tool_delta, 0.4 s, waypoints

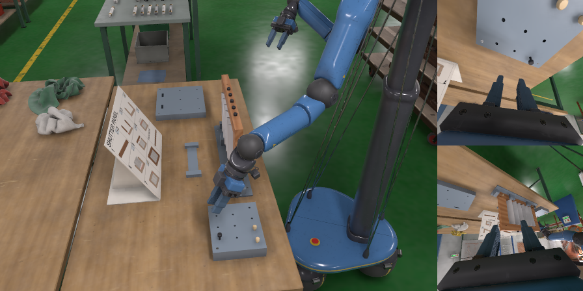R 232 640 1634, -45 68 -58, 79 0 -61, 45. L -28 840 847, -47 87 -16, 33 0 -95, 30. Base. Camera 982, -1 59 81, 100 2 0

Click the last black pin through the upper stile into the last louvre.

R500500500 L512550535493500489500 B500500500
